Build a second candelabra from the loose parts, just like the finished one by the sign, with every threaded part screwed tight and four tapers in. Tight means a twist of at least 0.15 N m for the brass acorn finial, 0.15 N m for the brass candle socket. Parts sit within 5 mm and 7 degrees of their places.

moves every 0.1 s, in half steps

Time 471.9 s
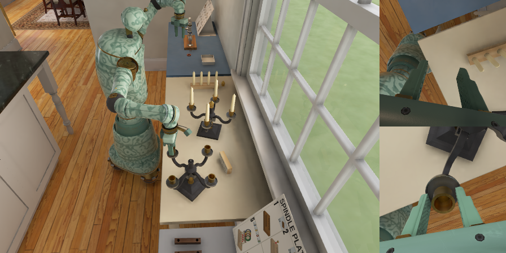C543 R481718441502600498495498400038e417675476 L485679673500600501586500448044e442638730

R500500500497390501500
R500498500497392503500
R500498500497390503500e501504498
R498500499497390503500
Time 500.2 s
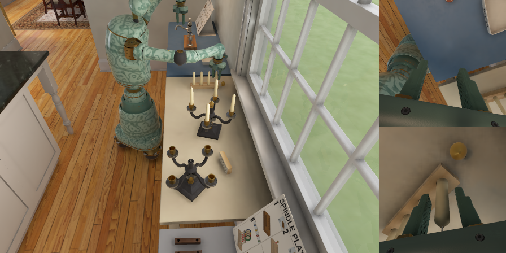C543 R551740637500600500584500446036e487683605 L485679739500600501584500446044e443639797

hold
hold
R499498502500500500478
hold
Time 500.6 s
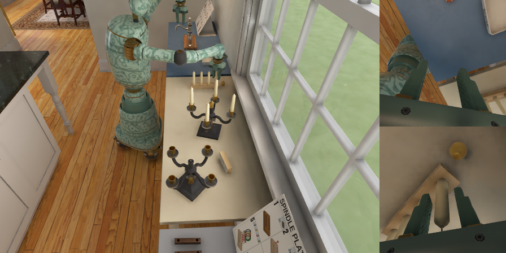C543 R551740637500600500584500446019e487683605 L485679739500600501584500446044e443639797

R498498499
hold
hold
R500490500
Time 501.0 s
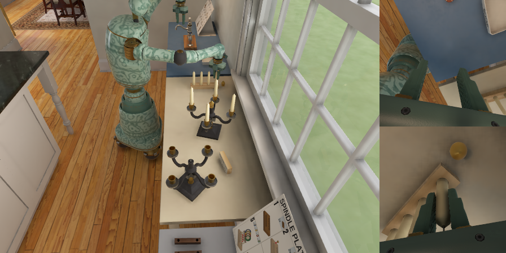C543 R551740637500600500584500446018e487683605 L485679739500600501584500446044e443639797

R498478499
R498462493
R496446481
R497434463e493470474
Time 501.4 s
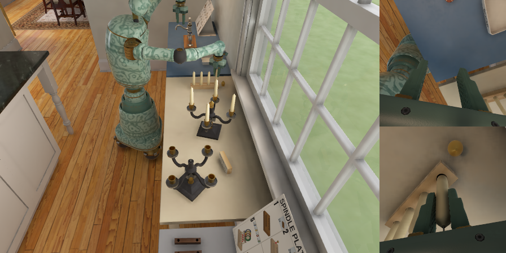C543 R551733635500600500584500446018e487679603 L485679739500600500584500446044e443639797

R495428447
R492428432
R490426427
R485424428
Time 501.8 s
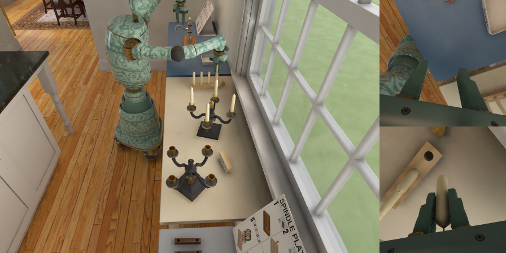C543 R550718622500600500584500446018e484671594 L485679739500600500584500446044e443639797

R481422433
R475420437
R468418445
R461414457
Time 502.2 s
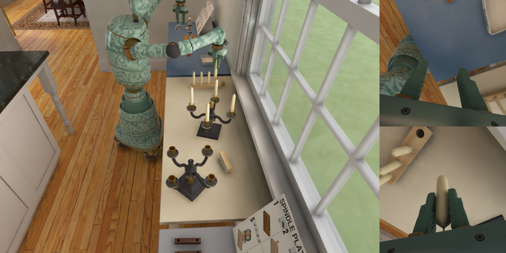C543 R544701609500600500584500446018e478661586 L485679739500600500584500446044e443639797

R453414467
R446412479
R440416490
R435418503
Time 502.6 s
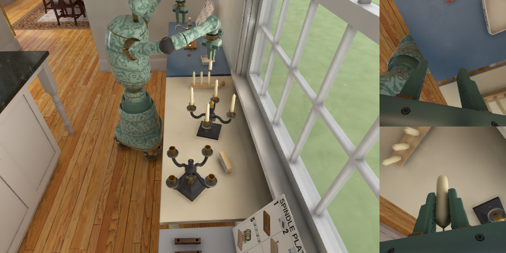C543 R534683604500600500584500446018e470651579 L485679739500600500584500446044e443639797

R431420512
R429422517
R429424522
R432432525
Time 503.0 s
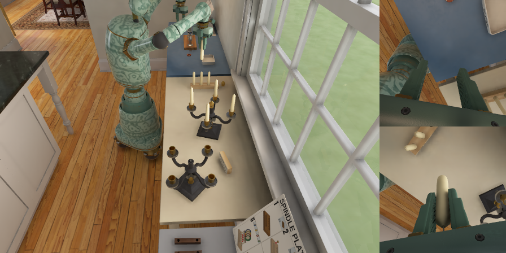C543 R519667607500600501584500446018e462642575 L484679739500600500584500446044e443639797

R439442526
R456458519
R472472513
R486486508
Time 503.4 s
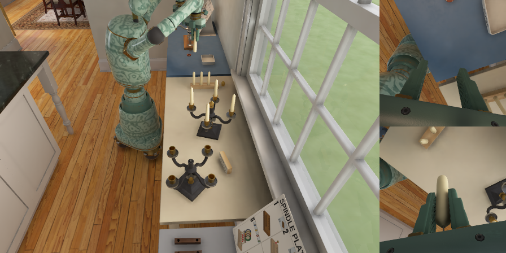C543 R509658611500600501584500446018e457636575 L484679739500600501584500446044e443639797

hold
hold
hold
B500498499
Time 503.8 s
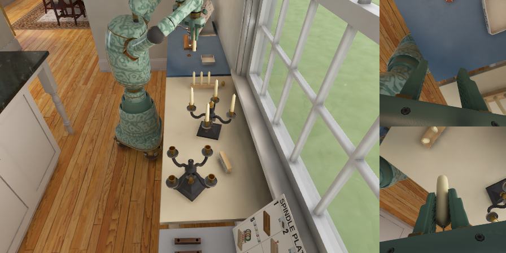C543 R509657612500600501584501446018e456635575 L485679739500600501584500446044e443639797

B500491496
B500480493
B501470489
B501461485
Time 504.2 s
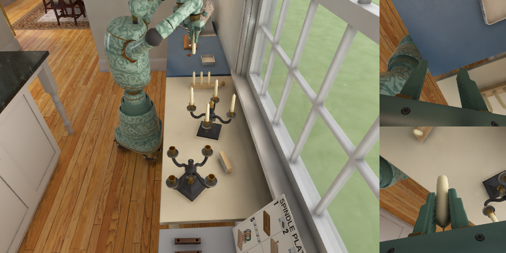C543 R508657599500600500583500444018e455635566 L487679727500600500583500444044e445639788

B500454482
B500447480
B500443479
B500441478
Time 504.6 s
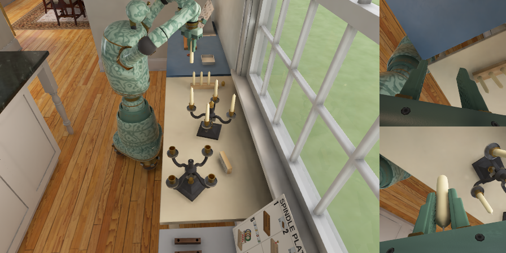C543 R504657569500600501579501439018e449635541 L490679698500600501579500439044e453639763

B501442478
B501445479
B500450480
R497498503 B500456483
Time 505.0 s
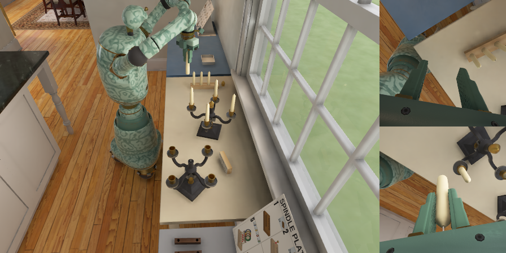C543 R498657539500600501575501434018e441635514 L492679669500600501576500434044e459639735

B500463486
B501473490
B501484494
B501493497
